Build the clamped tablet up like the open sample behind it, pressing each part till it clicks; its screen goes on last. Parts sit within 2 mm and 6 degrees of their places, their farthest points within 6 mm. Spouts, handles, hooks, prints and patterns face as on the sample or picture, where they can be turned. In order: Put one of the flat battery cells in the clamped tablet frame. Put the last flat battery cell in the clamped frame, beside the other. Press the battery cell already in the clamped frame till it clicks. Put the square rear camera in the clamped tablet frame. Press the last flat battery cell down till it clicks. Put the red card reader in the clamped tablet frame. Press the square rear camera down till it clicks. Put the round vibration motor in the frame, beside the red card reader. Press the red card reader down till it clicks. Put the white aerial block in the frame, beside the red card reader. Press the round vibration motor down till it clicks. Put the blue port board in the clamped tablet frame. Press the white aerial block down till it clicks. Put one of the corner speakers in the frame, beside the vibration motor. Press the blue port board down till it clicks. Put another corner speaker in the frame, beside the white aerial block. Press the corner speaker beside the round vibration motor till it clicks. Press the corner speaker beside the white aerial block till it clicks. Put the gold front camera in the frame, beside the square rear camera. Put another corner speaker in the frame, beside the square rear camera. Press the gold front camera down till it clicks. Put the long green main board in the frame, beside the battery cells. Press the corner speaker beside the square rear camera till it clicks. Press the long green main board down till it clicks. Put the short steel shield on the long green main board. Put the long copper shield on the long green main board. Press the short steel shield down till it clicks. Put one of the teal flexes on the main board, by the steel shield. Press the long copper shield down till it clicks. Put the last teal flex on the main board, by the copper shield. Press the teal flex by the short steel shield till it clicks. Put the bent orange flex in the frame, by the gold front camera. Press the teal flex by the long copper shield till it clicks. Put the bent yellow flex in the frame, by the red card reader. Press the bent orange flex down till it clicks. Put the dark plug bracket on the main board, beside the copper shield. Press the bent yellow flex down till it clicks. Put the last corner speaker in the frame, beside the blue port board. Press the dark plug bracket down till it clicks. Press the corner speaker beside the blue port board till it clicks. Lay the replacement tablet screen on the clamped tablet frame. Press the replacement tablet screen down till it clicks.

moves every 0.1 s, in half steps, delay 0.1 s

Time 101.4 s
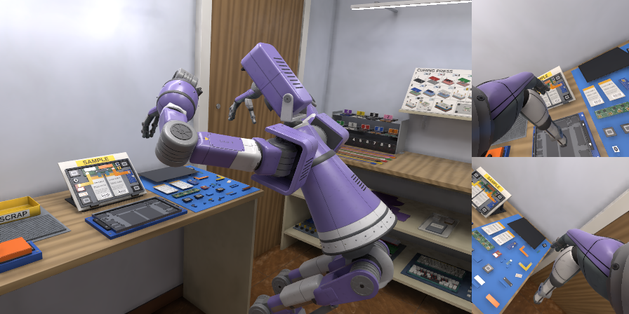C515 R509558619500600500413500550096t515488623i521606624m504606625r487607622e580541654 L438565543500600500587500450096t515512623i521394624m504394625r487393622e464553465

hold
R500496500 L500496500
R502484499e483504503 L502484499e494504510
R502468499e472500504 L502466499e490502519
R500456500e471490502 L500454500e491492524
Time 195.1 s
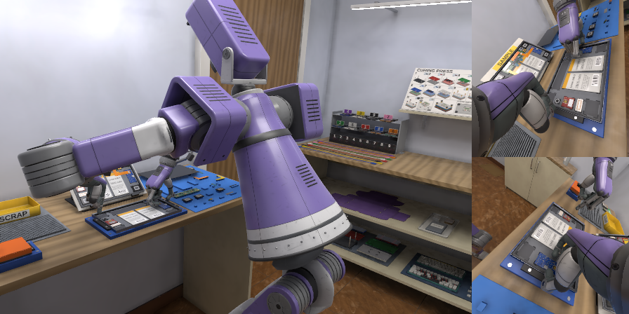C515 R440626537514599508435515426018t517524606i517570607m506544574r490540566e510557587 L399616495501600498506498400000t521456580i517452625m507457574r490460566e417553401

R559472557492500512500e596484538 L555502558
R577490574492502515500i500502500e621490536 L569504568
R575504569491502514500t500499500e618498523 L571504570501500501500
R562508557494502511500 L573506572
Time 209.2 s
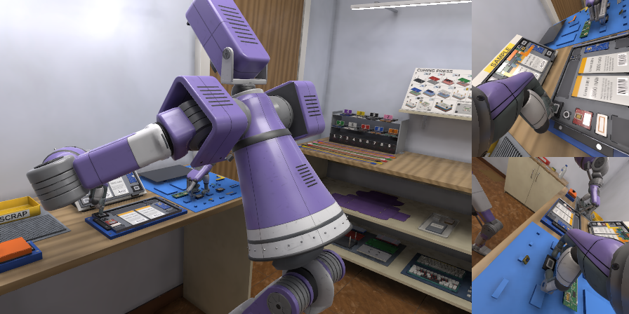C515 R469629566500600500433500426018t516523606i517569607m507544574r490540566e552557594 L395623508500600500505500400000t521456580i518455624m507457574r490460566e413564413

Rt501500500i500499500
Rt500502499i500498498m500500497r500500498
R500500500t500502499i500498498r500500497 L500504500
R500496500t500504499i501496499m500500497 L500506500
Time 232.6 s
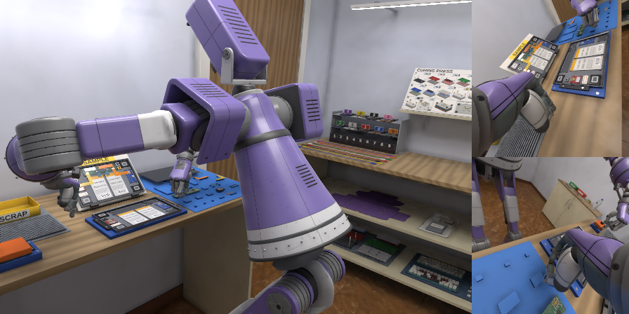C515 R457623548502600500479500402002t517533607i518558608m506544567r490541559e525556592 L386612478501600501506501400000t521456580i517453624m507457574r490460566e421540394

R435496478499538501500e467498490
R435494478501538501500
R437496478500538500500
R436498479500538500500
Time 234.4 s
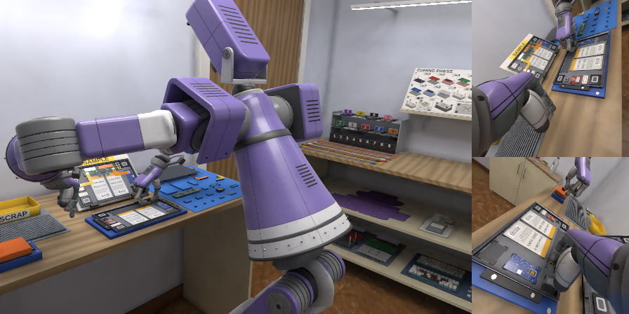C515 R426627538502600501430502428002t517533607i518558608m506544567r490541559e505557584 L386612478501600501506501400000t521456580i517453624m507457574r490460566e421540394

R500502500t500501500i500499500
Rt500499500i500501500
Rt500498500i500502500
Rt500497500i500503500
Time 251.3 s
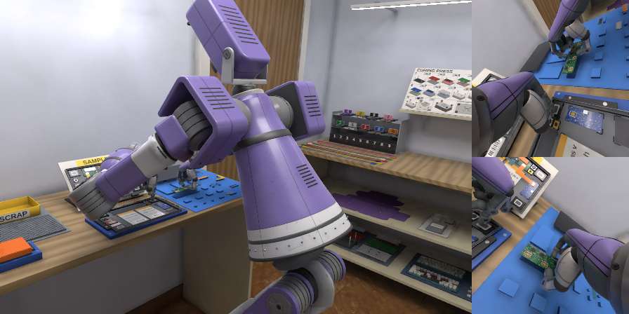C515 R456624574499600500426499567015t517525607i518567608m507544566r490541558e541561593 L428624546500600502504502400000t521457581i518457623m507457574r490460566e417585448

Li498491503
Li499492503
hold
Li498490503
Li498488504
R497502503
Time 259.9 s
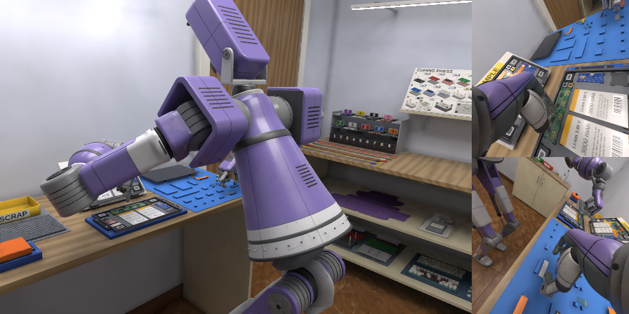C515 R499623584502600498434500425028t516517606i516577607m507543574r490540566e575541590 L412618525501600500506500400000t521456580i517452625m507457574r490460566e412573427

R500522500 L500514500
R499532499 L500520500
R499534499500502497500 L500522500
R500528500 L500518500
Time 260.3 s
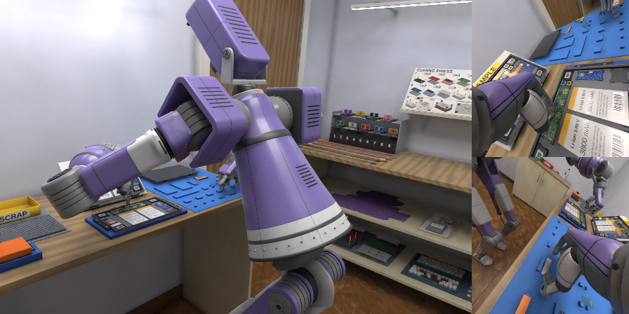C515 R499627583503600498434500425028t516517606i516577607m507543574r490540566e573543591 L412620525500600500505500400000t521456580i517452625m507457574r490460566e413574426

R500522500500500500500 L500514500
Re494496503
R500504500
hold
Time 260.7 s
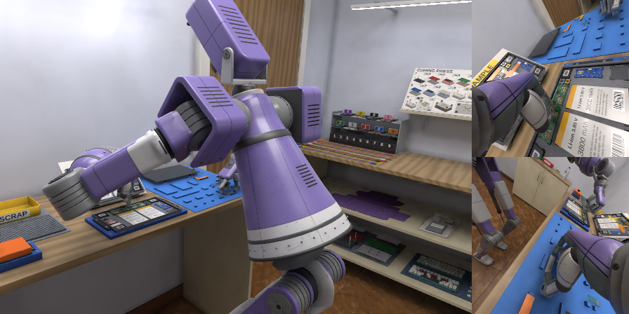C515 R499631583503600498433500425028t516517606i516577607m507543574r490540566e571544591 L412623525500600500505500400000t521456580i517452624m507457574r490460566e413575427

Rt500503500i500498501
Rt500505500i500495501
hold
Ri501495500
Ri501495500
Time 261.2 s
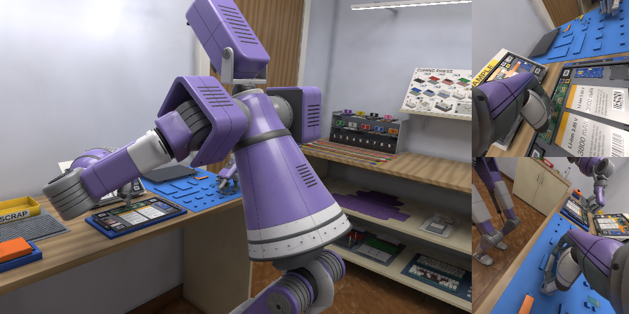C515 R499631583503600497433500425022t516521606i516574608m507543574r490540566e571543591 L412623525500600500505500400000t521456580i517452624m507457574r490460566e413575426

Rt500498500i500498500
Rt500500499i500497499m500500497r500500497 Li500499500
Rt500501499 L500504500
R501502501t500503499i500496499m500500497r500500497 L500510500
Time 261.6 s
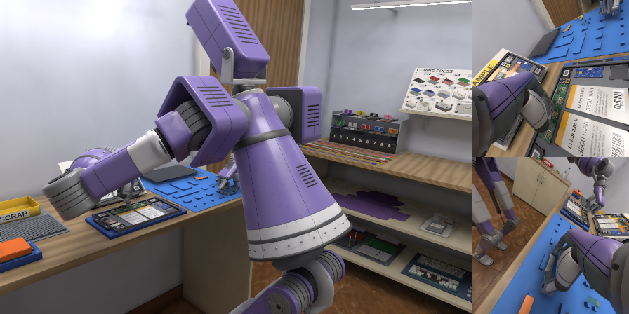C515 R499631583503600497433500425023t516520606i517573607m507543573r490540566e571543591 L412623525500600500505500400000t521456580i517453624m507457574r490460566e413575426

Rm500500497r500500497 L500514500i500498501
R501500501m500500497r500500497 L500518500i500498501
R501494501m500500497 L501524499
R500488500r500501498 L502530496i499496501
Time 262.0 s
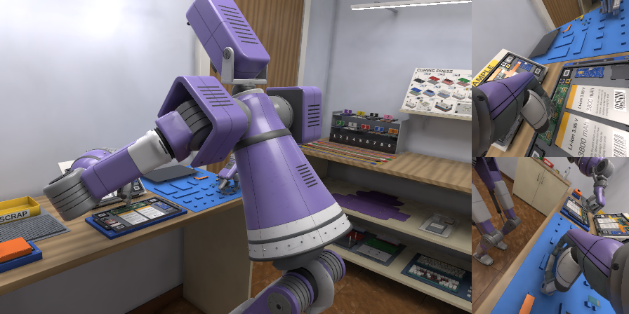C515 R499631583503600497433500425022t516521606i517573607m507544569r490540561e571543591 L412624526500600501505501400000t521456580i518456623m507457574r490460566e413575427

R497482500 L502532493
R497480500 L502532493i499495502
R499480501 Li499494502
R499482501 Li499493502
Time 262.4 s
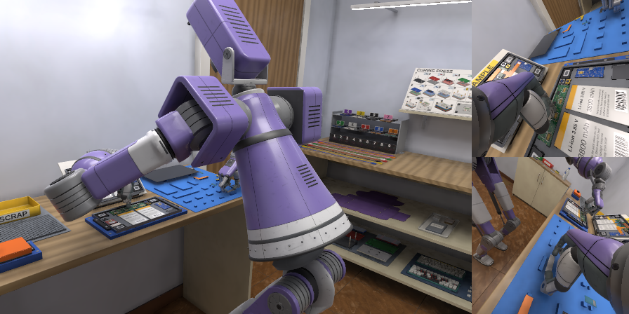C515 R500628583503600498433500425022t516521606i517573607m507543567r490541559e572542591 L412624526500600502505502400000t521457581i518458622m507457574r490460566e414576427

hold
R496496501 Li498491503
Li498490503
Li498489504
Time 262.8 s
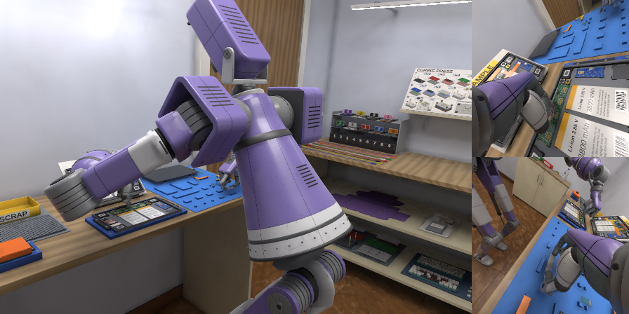C515 R500626583503600498433500425022t516521606i517573607m507543567r490541559e573542591 L412624526500600502505502400000t521457581i518458622m507457574r490460566e414576427

hold
Li498488504
hold
R496500501 Li497486504
Li497484505
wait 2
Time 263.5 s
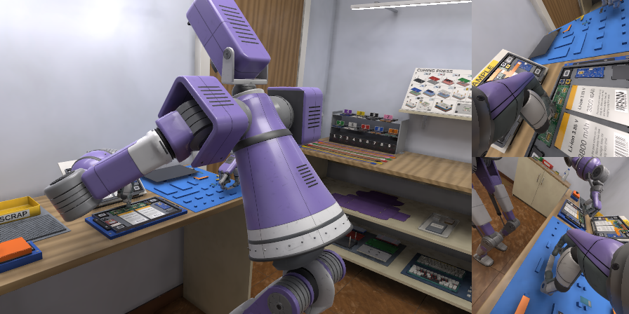C515 R499626583503600498433500425022t516521606i517573607m507543567r490541559e573542591 L412624526500600502505502400000t521456580i518457623m507457574r490460566e414576427

R481500490 L500506494i497482505
R462498478 L496480490
R438496461 L480460475i497482504
R423496450501502501500e435496521 L461450454i500499500
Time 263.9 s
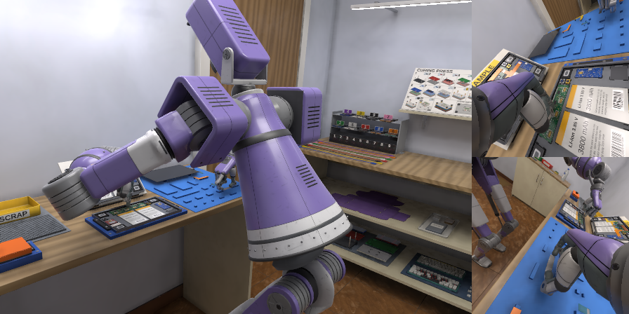C515 R494625580503600498433500425022t516521606i517573607m507543567r490541559e571542592 L411621525500600500505500400000t521456580i515442627m507457574r490460566e413575426

R411496440 L446464433i501507498
R404494435 L436480423i502510498
R400496434501500501500 L432490418
R404496435e398492509 L432492418i500502499
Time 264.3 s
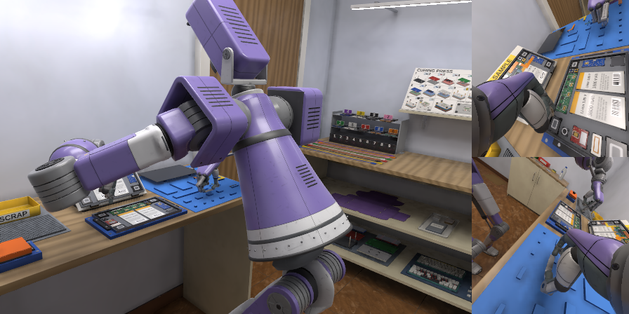C515 R476624568503600498433501426022t516521606i517573607m507543567r490541559e555542596 L400615511500600501505501400000t521456580i517451625m507457574r490460566e413565415

R404496435501502501500 L432492418
R402494435 L432492418
R400494434 L433492423
R400496434500500503500e389494476 L439494429
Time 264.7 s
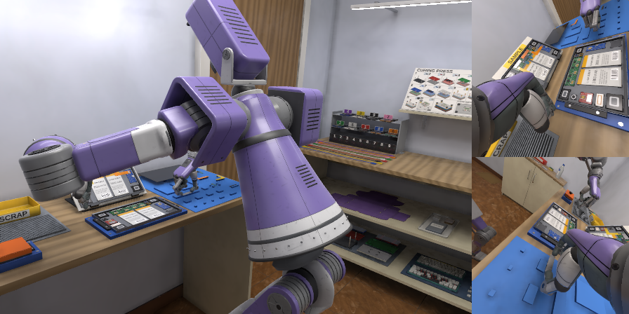C515 R456623555503600499432501426022t516521606i517573607m507543567r490541559e533541596 L386613494500600501505501400000t521456580i517452624m507457574r490460566e415556404

R402496435501502504500 L455496444
R403494437 L469496463
R406496437 L485500481
R402494435501500501500e404504447 L495500494
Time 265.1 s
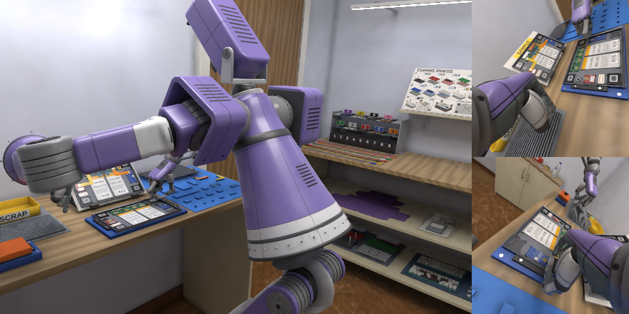C515 R435622541501600500432501427022t516521606i517573607m507543567r490541559e511540590 L377612484500600501505501400000t521456580i517452624m507457574r490460566e417550400

R403496437e408504440
R404496438503502503500
R411504440
R421514447
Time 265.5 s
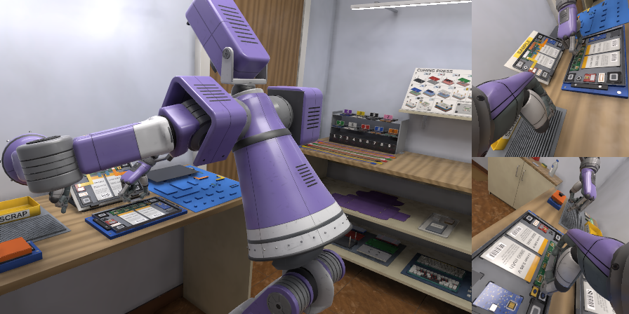C515 R415622528501600501431501427022t516521606i517573607m507543567r490541559e492542578 L377612483500600500505500400000t521456580i517452624m507457574r490460566e417550400

R443524463
R466528480
R486520494
R495510497
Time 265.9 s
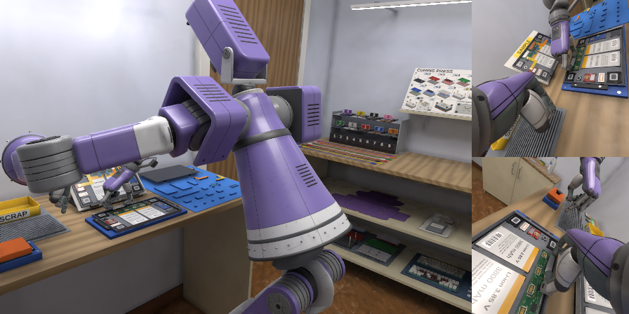C515 R405625521501600501431501428022t516521606i517573607m507543567r490541559e482549567 L377612483500600500505500400000t521456580i517452624m507457574r490460566e417550400

hold
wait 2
R501500501
hold
R503502500493500495500
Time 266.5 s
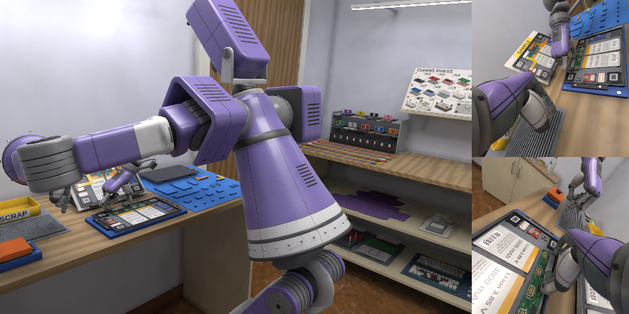C515 R404627521500600501431501428022t516521606i517573607m507543567r490541559e482550566 L377612483500600501505500400000t521456580i517452624m507457574r490460566e417550400

R503504500489500491500
R501506501489500491500
R500506500495498494500
hold
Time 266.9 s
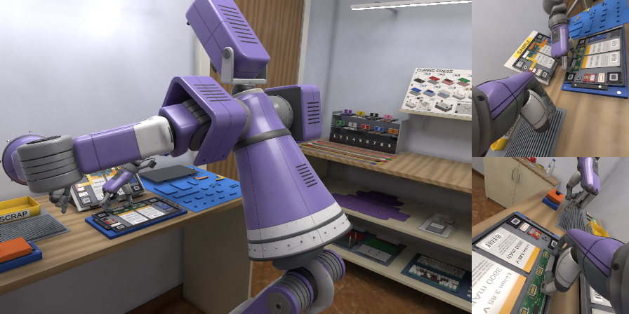C515 R405627521505600495431500427022t516521606i517573607m507543567r490541559e482553565 L377612484500600500505500400000t521456580i517452624m507457574r490460566e417550400

R500504500499500499500t500502500i500497500m500501499r500501500
R500502500t500501500i500499500m500500499r500501500
Rt500499500i500501500m500499500r500499500
Rt500498500i500502500m500499501r500499500
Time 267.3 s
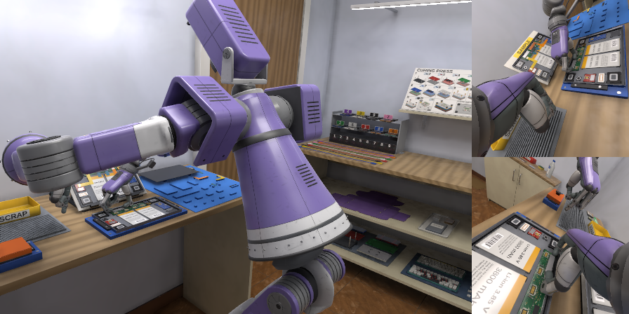C515 R405628521506600494431500427023t516521606i517573607m507544566r490542559e482554565 L377612483500600500505500400000t521456580i517452624m507457574r490460566e417550400

Rt499497500i500503500
Rt499497500
R500500500t500498500i500503500
Ri499501500
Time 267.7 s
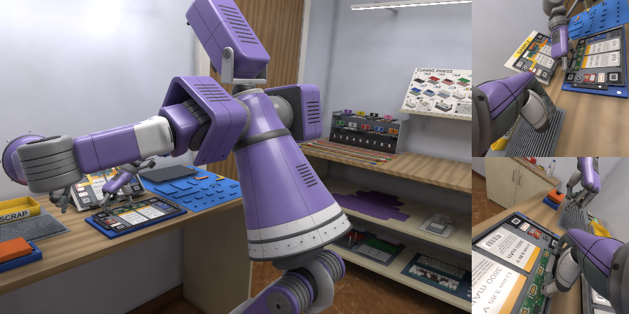C515 R405628521506600494431500427026t515518606i517576607m507543567r490541559e482555565 L377612483500600500505500400000t521456580i517452624m507457574r490460566e417550400

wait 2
Rt500498500
hold
R503498500e497490503
Rt501497500
R503500500t501497500
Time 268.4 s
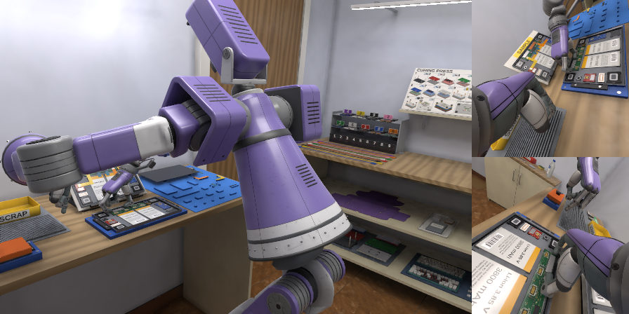C515 R405628521506600494432500427027t515518606i516577607m507543567r490541559e482554565 L377612483500600500505500400000t521456580i517452624m507457574r490460566e417550400

Rm500500501r500500501
hold
R501498501 L501502501
R504480502500502500500t500500499 L512502516
R508460506501506501500t500502499i500497500m500501506r500500506 L528506537
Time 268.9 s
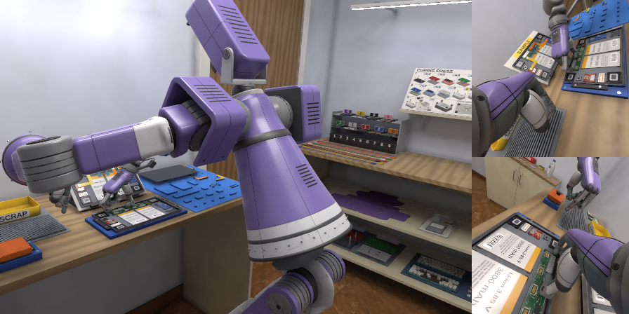C515 R406627521507600494431500427029t516516607i516577607m507543568r490541560e482553565 L377612484500600500505500400000t521456580i517452624m507457574r490460566e417550400

R534454526501518501500t501508499i501492500 L545508562
R563462546501528501500t501512500i501489501e553418568 L558512580
R587478561500536500500t500502500i500499500r500500501e563404567 L567512593e482542546
R596492565500538500500t500501500i500500499m500500497r500500497e565408555 L570514593
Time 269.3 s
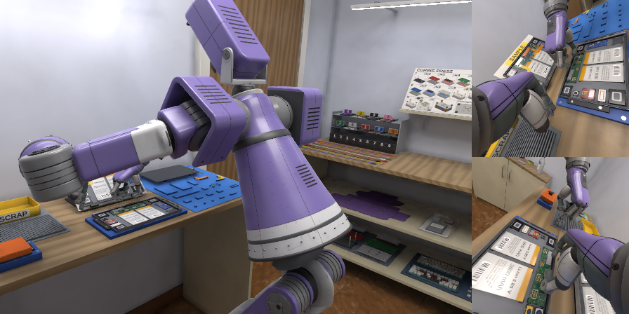C515 R414619527504600495422500438016t517525606i517568608m507544574r490541566e488542574 L387614497500600500505500400000t521456580i517452624m507457574r490460566e415556404

R597502563499538499500t500498500i500497500m500499500r500499500e571434549 L566512589
R593502556499534499500t501503500r500500501e586480554 L559512581
R596504559499534499500t501504500m500500502 L550510568
R596504565500538500500i500498500 L538508552
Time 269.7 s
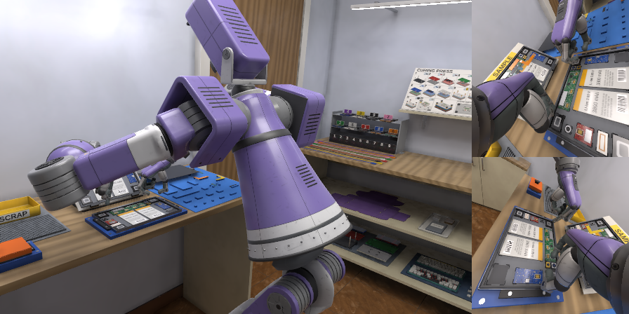C515 R434619540503600494408500460014t517525606i517566608m507543574r490540566e503528585 L400617515500600500505500400000t521456580i517452624m507457574r490460566e412565416

R597504566500538500500t500503500 L523504528
R597502566503538500500t499499499i500498499
R597502566503538500500t500501499i501496498m500500498r500500498e629520518 L500500500500498500500
R598504568501538499500t500501500i500500499m499500500r500499500
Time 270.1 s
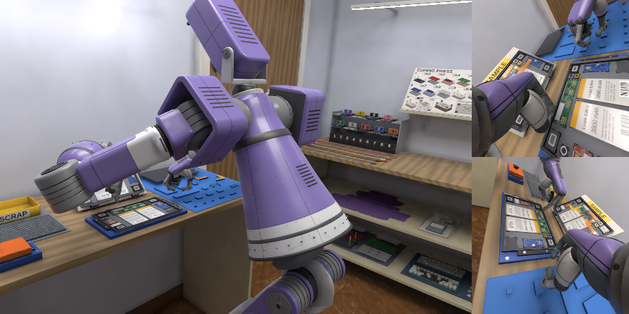C515 R454619554500600494401499486011t517527606i518564608m507544574r490540566e531537596 L404617520500600500505500400000t521456580i517452624m507457574r490460566e412569422

R595502568501536499500i500499500m500500499r500500499
R597504566501538499500i499502501m500500501r500500501
R598504568501538499500i500501501
R596504565501536499500
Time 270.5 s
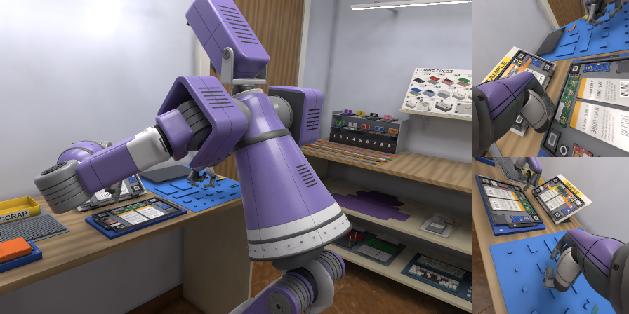C515 R474620568498600494401499514009t517529606i518564607m506544574r490540566e558540595 L404617520500600500506500400000t521456580i517452624m507457574r490460566e412569422

R598502568501538499500
R600502566501538499500
R600504566501538499500
R597504566501538499500
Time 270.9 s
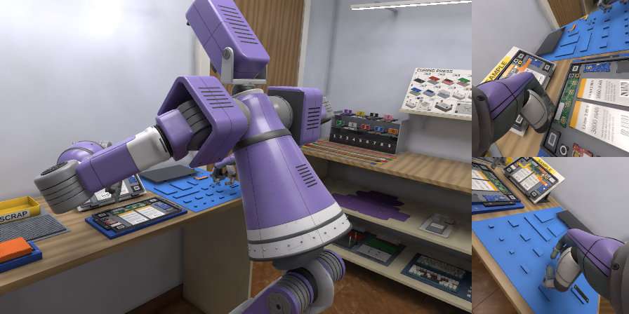C515 R494620581498600496408499539010t517529606i518564608m506544574r490540566e583541586 L404617520500600500506500400000t521456580i517452624m507457574r490460566e412569422

R593502565501536499500
R590502562500534497500
R575502551499530499500
R552502537500522500500
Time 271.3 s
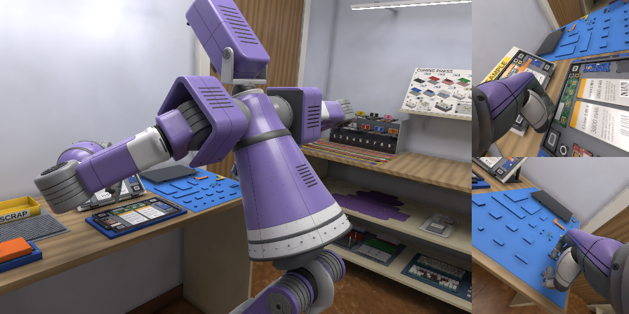C515 R513621595498600497421500561010t517529606i518564608m506544574r490540566e600540572 L404617520500600500506500400000t521456580i517452624m507457574r490460566e412569422

R527502521
R511500509501504499500
hold
hold
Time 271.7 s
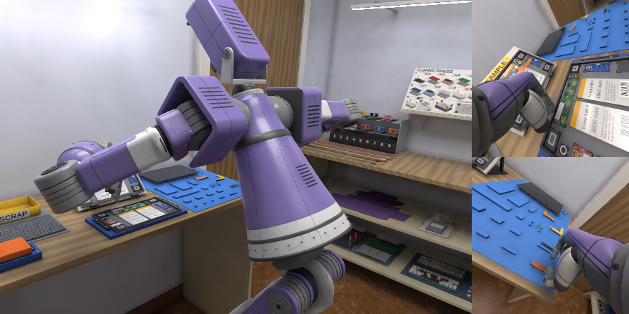C515 R519621598497600497426500567010t517529606i518564608m506544574r490540566e604539568 L404617520500600500506500400000t521456580i517452624m507457574r490460566e412569422

hold
hold
R497510497 L500506500
R496520496 L500514500
R495530497 L500520500
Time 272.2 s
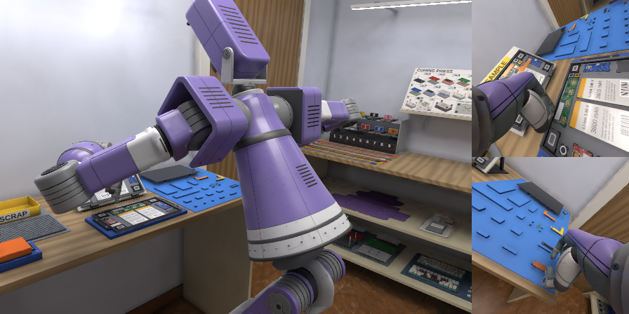C515 R518622598497600497426500567010t517529606i518564608m506544574r490540566e603539568 L404618520500600500506500400000t521456580i517452624m507457574r490460566e412570422

R496532498 L500520500500502500500
R499530499 L500518500
R499522499 L500514500
R500512500
